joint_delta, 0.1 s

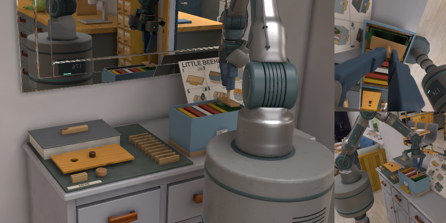R joints 27 33 102 -1 46 -114, 517 -253 222, -1 0 -100, -100 5 1, 10. Torso joints 306. Base. Camera -911 869 748, 81 -48 -33, -50 -86 3

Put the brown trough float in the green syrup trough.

R510516486492495466496 B500500500
